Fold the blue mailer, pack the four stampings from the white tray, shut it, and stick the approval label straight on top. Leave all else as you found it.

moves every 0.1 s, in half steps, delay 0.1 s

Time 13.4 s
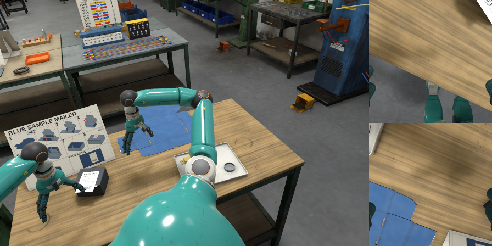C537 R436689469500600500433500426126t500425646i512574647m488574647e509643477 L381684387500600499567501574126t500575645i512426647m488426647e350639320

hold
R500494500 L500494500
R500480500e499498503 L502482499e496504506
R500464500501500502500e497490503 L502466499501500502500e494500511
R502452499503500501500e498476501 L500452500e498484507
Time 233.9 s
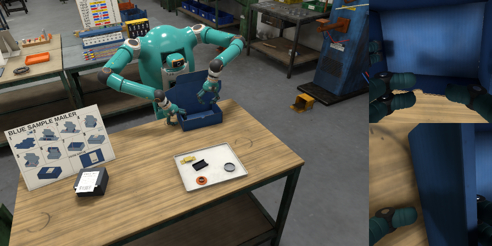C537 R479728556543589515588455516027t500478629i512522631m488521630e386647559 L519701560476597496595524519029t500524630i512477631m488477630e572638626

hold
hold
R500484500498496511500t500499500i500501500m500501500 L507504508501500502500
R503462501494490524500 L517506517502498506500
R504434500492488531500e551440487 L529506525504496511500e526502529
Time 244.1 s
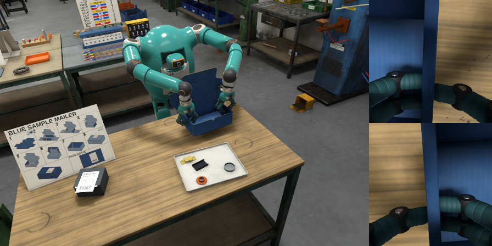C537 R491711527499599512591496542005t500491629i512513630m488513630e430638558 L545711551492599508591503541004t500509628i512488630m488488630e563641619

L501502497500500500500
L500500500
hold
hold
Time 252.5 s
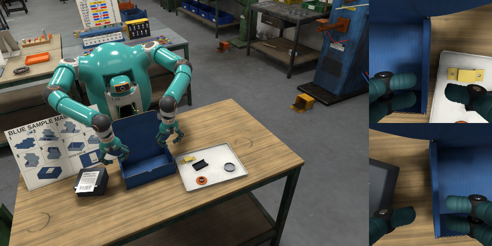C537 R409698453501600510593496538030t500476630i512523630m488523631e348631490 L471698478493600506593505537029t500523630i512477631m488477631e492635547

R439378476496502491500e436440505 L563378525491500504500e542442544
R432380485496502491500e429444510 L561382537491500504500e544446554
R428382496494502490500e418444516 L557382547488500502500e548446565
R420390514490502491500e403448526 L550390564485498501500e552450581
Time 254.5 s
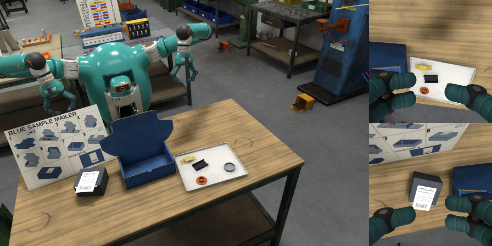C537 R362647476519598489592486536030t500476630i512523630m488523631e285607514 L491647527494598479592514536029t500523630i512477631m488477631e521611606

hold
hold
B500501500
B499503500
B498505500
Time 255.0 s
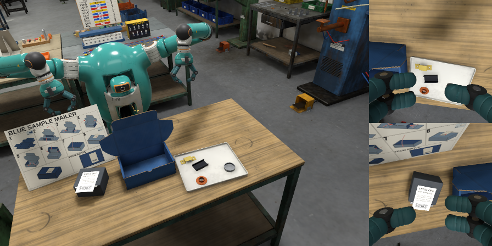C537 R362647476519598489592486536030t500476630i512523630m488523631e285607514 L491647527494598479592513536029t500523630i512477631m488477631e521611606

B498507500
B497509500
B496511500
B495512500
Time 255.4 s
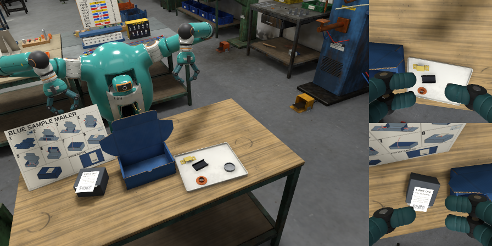C537 R365647478519598489592486536030t500476630i512523630m488523631e287607516 L494647529494598479592513536029t500523630i512477631m488477631e524611608

R501498502 B495514500
B494517500
B494519500
B493521500
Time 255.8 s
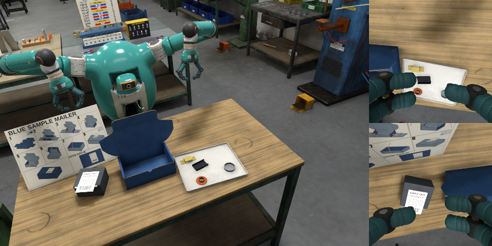C537 R370647483519598489592486536030t500476630i512523630m488523631e292607521 L499647534494598479592513536029t500523630i512477631m488477631e529611613

B492522500
B492524500
B492525500
B491527500
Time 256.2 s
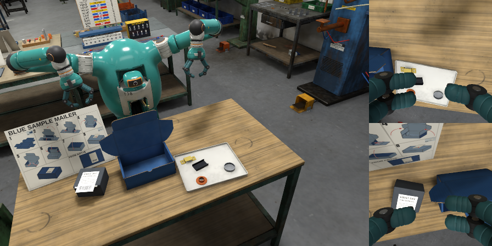C537 R378647490519598489592486536030t500476630i512523630m488523631e300607527 L507647541494598479592513536029t500523630i512477631m488477631e537611619

B490529500
B489530500
B489531500
B489532500
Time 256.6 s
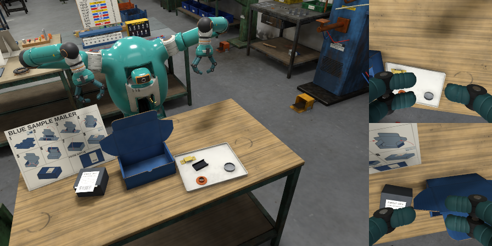C537 R389647499519598489592486536030t500476630i512523630m488523631e310607536 L518647550494598479592513536029t500523630i512477631m488477631e547611628

B489534499
B488535499
B487536500
B487536500
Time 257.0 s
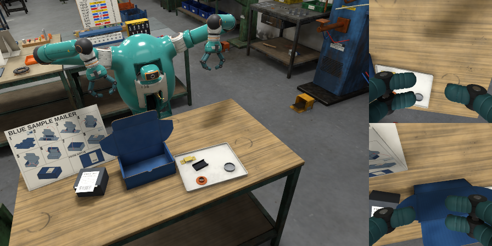C537 R401647510519598489592486536030t500476630i512523630m488523631e322607547 L530648560494598479592513536029t500523630i512477631m488477631e559611638

B487537500
B487538500
B487539500
B487539500
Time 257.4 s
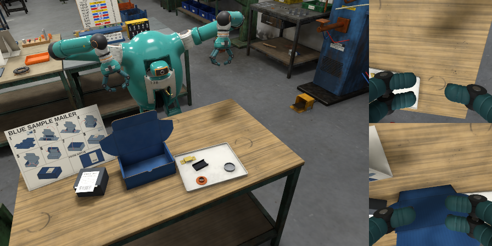C537 R414647521519598489592486536030t500476630i512523630m488523631e335607558 L543647572494598479592513536029t500523630i512477631m488477631e572611650

B487539500
B486540500
B486540500
B486539500
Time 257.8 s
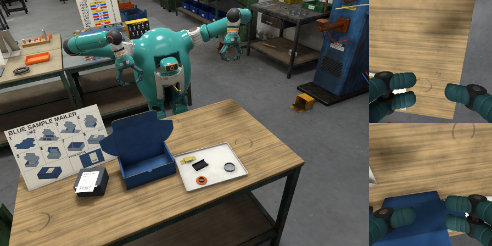C537 R428647533519598489592486536030t500476630i512523630m488523631e350607570 L557647584494598479592513536029t500523630i512477631m488477631e586611662

B486539500
B487540500
B487540500
B487539500
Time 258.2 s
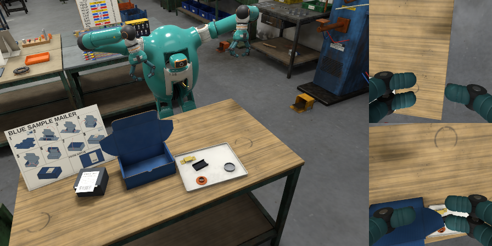C537 R442647546519598489592486536030t500476630i512523630m488523631e364607582 L571647596494598479592513536029t500523630i512477631m488477631e601611674

B487538500
B487537499
B487536499
B487536500
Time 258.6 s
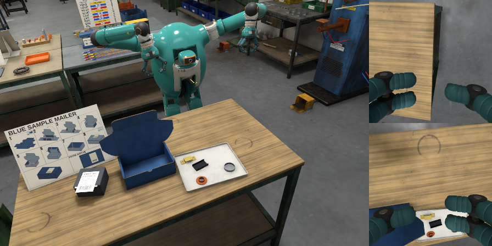C537 R456647557519598489592486535030t500476630i512523630m488523631e378607594 L585647608494598479592514536029t500523630i512477631m488477631e614611685

B488535500
B488534500
B489533500
B489532500
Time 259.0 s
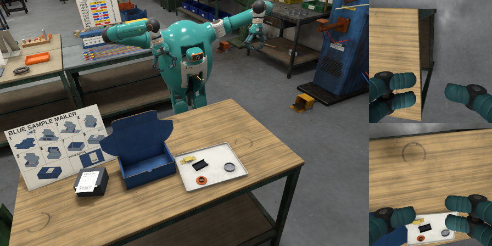C537 R469647568519598489592486536030t500476630i512523630m488523631e390607605 L598647619494598479592514536029t500523630i512477631m488477631e627611696

B490530500
B490529500
B490527500
B491526500
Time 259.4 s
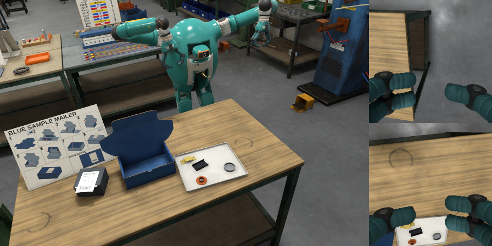C537 R479647577519598489592486535030t500476630i512523630m488523631e401607614 L608647628494598479592514536029t500523630i512477631m488477631e638611705

B492524500
B492523500
B493521500
B494519500
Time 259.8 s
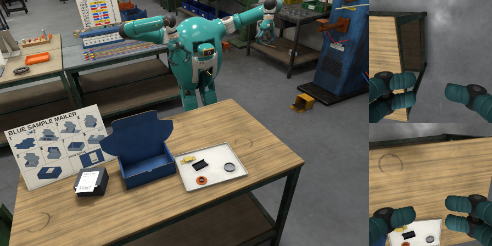C537 R488647584519598489592486535030t500476630i512523630m488523631e410607622 L617648635494598479592514536029t500523630i512477631m488477631e647611713

B494517500
B494515500
B495513500
B496511500
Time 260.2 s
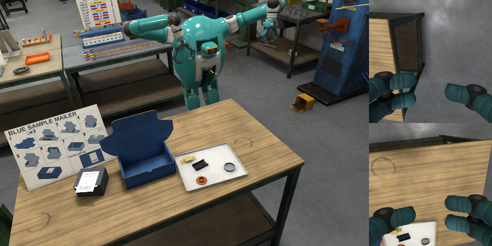C537 R494647590519598489592486536030t500476630i512523630m488523631e417607628 L623647641494598479592514536029t500523630i512477631m488477631e654611719

B497509500
B498507500
B499506500
hold
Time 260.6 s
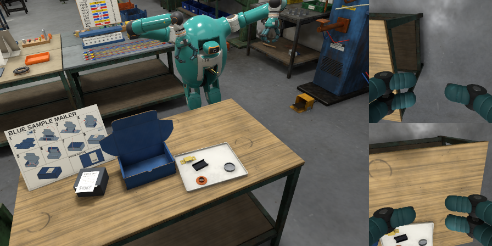C537 R497647592519598489592486536030t500476630i512523630m488523631e420607630 L626647643494598479592514536029t500523630i512477631m488477631e656611721

hold
B499501498
B499503496
B500505493
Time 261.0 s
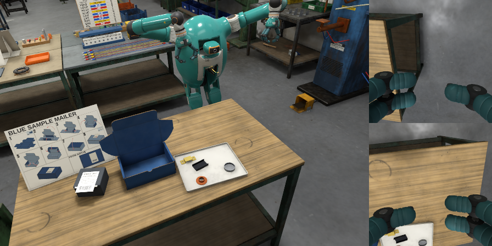C537 R496647593519598489593486535030t500476630i512523630m488523631e420607632 L626647642494598479593513535029t500523630i512477631m488477631e658611721

B500508491
B500510489
B500511486
B500513483
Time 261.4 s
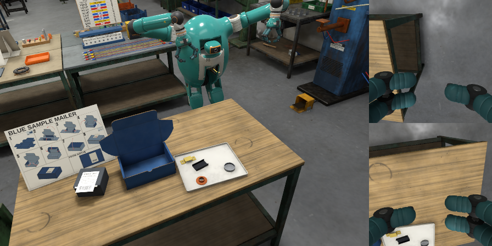C537 R497647595519598489594486532030t500476630i512523630m488523631e421607635 L627648641493598479594513532029t500523630i512477631m488477631e660611719

R500500500 B500515481
B500516479
B500518477
B500520474
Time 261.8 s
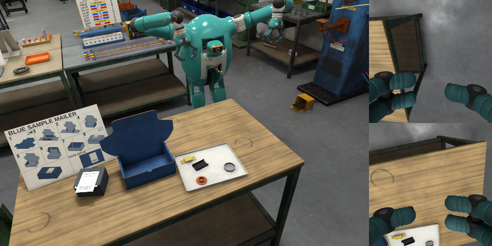C537 R496647599518598487595486527030t500476630i512523630m488523631e423607643 L629647637492598480595513527029t500523630i512477631m488477631e666611713

B500522472
B500524470
B500525468
B500527465
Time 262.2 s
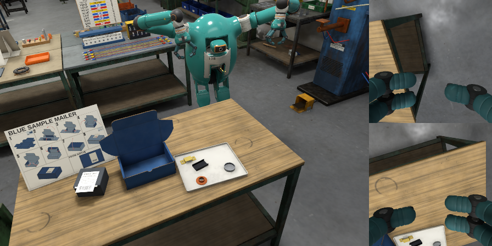C537 R495647607517598486598486517030t500476630i512523630m488523631e427607659 L632647631490598481598513517029t500523630i512477631m488477631e677611702

B500528464
B500529462
B501531460
B501532459
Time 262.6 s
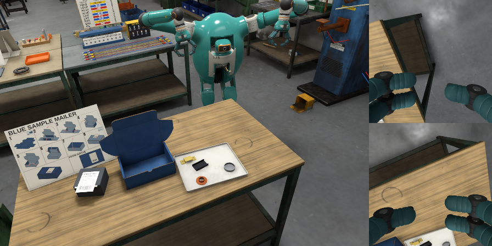C537 R495647614515598484599486507030t500476630i512523630m488523631e432607671 L633647624488598482599513507029t500523630i512477631m488477631e685611692

B501533458
B500534456
B500535455
B501536454
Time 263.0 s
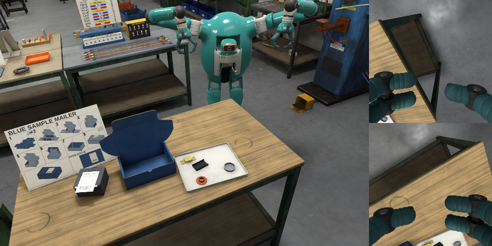C537 R496647623513598482599486493030t500476630i512523630m488523631e441607688 L634647615486598484599513493029t500523630i512477631m488477631e694611676

B501537452
B501538451
B501539451
B501539451
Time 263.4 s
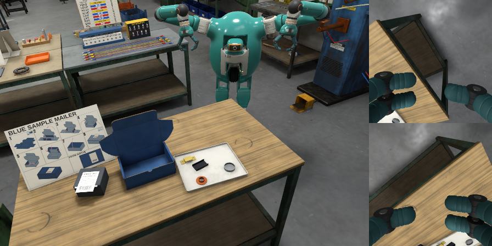C537 R499647634510598480597486479030t500476630i512523630m488523631e454607706 L634647605483598486597513479029t500523630i512477631m488477631e703611656

B501539450
B501539449
B501539449
B501540449
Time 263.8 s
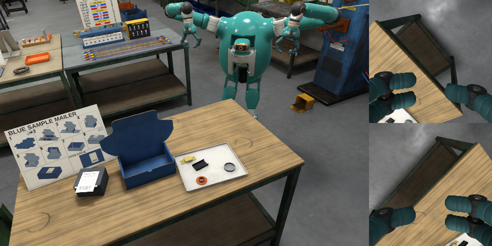C537 R503647644507598479592486464030t500476630i512523630m488523631e470607722 L633647594481598489592513464029t500523630i512477631m488477631e708611634

B501540449
B501540449
B501539449
B501539450
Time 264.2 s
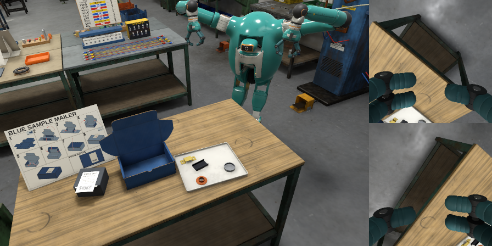C537 R510647654503598478585486450030t500476630i512523630m488523631e489607736 L629647584480598492585513450029t500523630i512477631m488477631e710611612

B500539450
B500538451
B501538452
B501537452
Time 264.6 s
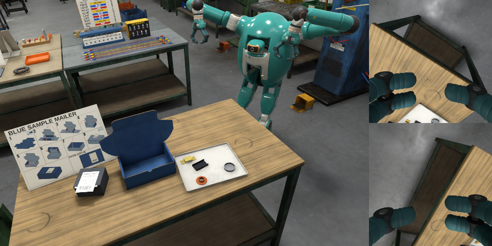C537 R517647662500598478577486437030t500476630i512523630m488523631e510607747 L625647575479598495577513437029t500523630i512477631m488477631e709611590

B501536453
B501536455
B501535456
B500533457
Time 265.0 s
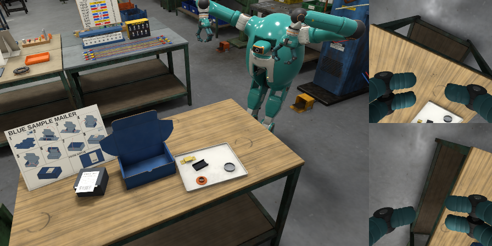C537 R525647669497598478567486427030t500476630i512523630m488523631e530607754 L619647567478598498567513427029t500523630i512477631m488477631e704611569

B500532458
B500531460
B501530462
B501528464
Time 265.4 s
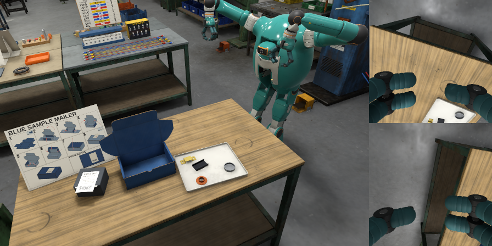C537 R533647674494598479557486419030t500476630i512523630m488523631e549607757 L613647561478598501557513419029t500523630i512477631m488477631e698611552

B500527465
B500526467
B500524469
B500522472
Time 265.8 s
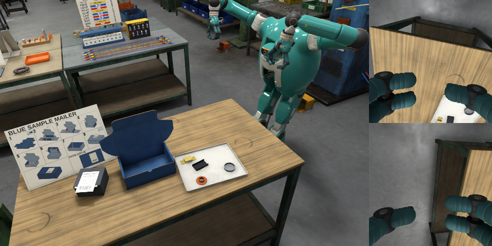C537 R540647677492598480548486413030t500476630i512523630m488523631e565607758 L608647556479598503548513413029t500523630i512477631m488477631e690611538

B500520474
B500519476
B500517478
B500515480
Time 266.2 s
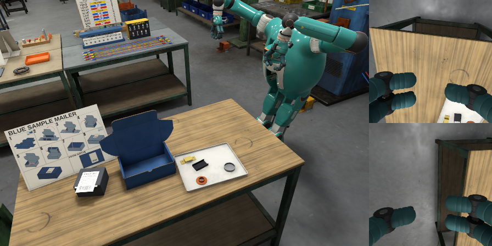C537 R545647679490598480541486410030t500476630i512523630m488523631e577607758 L603647553479598505541513410029t500523630i512477631m488477631e684611528

B500513483
B500512485
B500510488
B500508490
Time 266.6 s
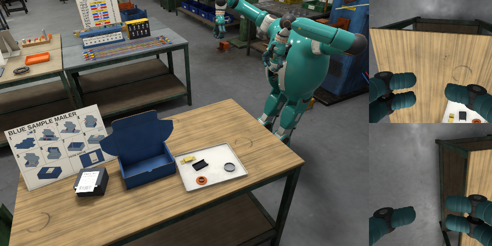C537 R549647680489598481536486408030t500476630i512523630m488523631e587607757 L600647551479598506536513408029t500523630i512477631m488477631e679611520

B500505493
B500503496
B500502498
hold
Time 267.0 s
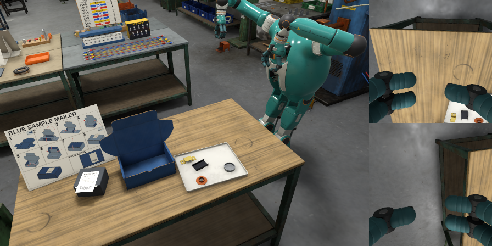C537 R550647680489598481534486407030t500476630i512523630m488523631e589607757 L599647551479598506535513407029t500523630i512477631m488477631e677611519

B500502500
B499505500
B499508500
B500510500
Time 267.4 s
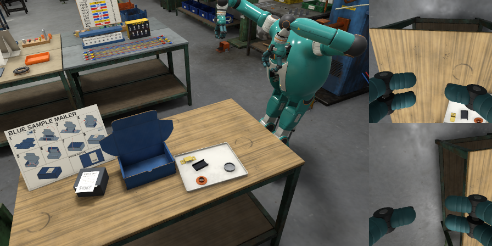C537 R550647679489598481534486407030t500476630i512523630m488523631e589607756 L599647550479598506534513407029t500523630i512477631m488477631e678611518

B501511500
B500513500
B500516500
B500518500
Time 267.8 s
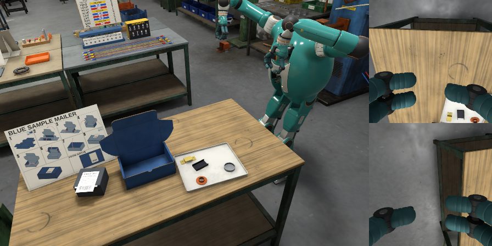C537 R552647674489598481534486407030t500476630i512523630m488523631e591607751 L601648544479598506534513407029t500523630i512477631m488477631e679611513

B500519500
B500521500
B500523499
B500525499
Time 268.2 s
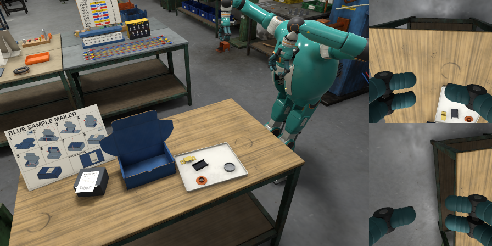C537 R555647666489598481534486407030t500476630i512523630m488523631e594607743 L604647536479598506534513407029t500523630i512477631m488477631e682611505

B500527500
B500528500
B500530500
B500531500
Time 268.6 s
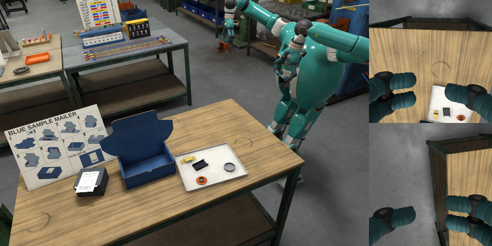C537 R560647654489598481534486407030t500476630i512523630m488523631e599607732 L609647524479598507534513407029t500523630i512477631m488477631e686611494

B500532500
B500534500
B500535500
B500536499
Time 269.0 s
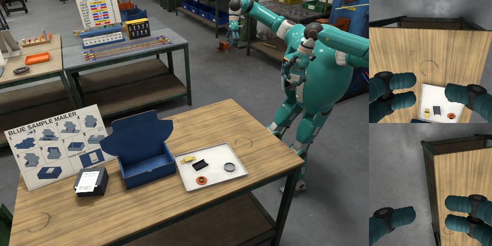C537 R565647641489598481534486407030t500476630i512523630m488523631e604607719 L614647511479598506534513407029t500523630i512477631m488477631e691611481

B500537499
B500537500
B500538500
B500539500
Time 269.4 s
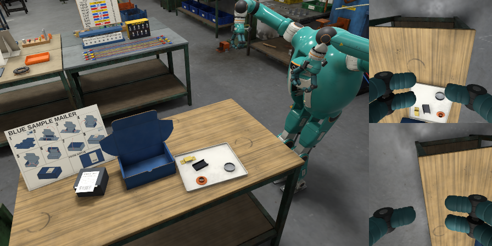C537 R571647625489598481534486407030t500476630i512523630m488523631e610607703 L620647495479598507534513407029t500523630i512477631m488477631e697611465

B500539500
B500539500
B500539499
B500539499
